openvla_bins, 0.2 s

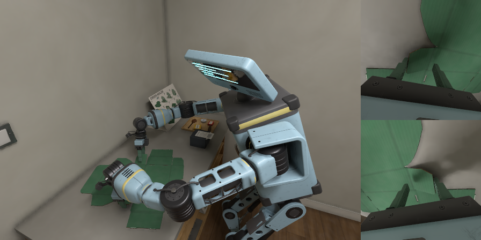R -236 226 1188, 2 98 21, 7 -21 97, 63. L -254 366 904, 3 77 64, 4 -64 76, 63. Base. Camera 754, -2 -90 -44

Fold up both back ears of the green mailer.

127 118 109 114 128 129 143 128 107 132 142 128 127 143 128 128 128
